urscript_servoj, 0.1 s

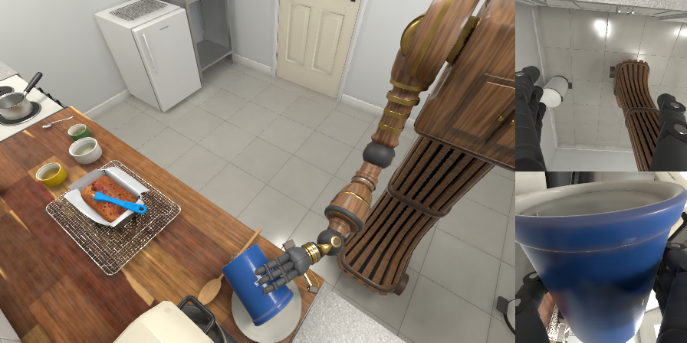R joints 10 -4 72 63 28 -83, 706 -301 111, 91 -42 6, 8 29 95, 110, tips 0 -65 146, 23 63 148, 0 63 148, -23 63 148. L joints -10 141 120 -47 57 -68, 437 369 398, 0 0 -100, 0 -100 0, 126, tips 0 76 145, 23 -74 147, 0 -74 147, -23 -74 147. Torso joints 925. Camera 875 -170 835, -50 -39 -78, -60 80 -2
servoj([0.1675, -0.0683, 1.2559, 1.0988, 0.4958, -1.4485]) # right
rq_move(32) # right
set_thumb([0.000, -0.065, 0.146]) # right
set_index([0.023, 0.063, 0.148]) # right
set_middle([0.000, 0.063, 0.148]) # right
set_ring([-0.023, 0.063, 0.148]) # right
servoj([-0.1739, 2.4632, 2.1026, -0.8236, 1.0026, -1.1832]) # left
rq_move(0) # left
set_thumb([0.000, 0.076, 0.145]) # left
set_index([0.023, -0.074, 0.147]) # left
set_middle([0.000, -0.074, 0.147]) # left
set_ring([-0.023, -0.074, 0.147]) # left
set_torso([0.925])

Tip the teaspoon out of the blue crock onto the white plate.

servoj([0.1783, -0.0931, 1.2308, 1.0019, 0.5133, -1.5306]) # right
rq_move(62) # right
set_thumb([0.000, -0.030, 0.147]) # right
set_index([0.023, 0.049, 0.150]) # right
set_middle([0.000, 0.049, 0.150]) # right
set_ring([-0.023, 0.049, 0.150]) # right
servoj([-0.1684, 2.4539, 2.1066, -0.8327, 1.0074, -1.1775]) # left
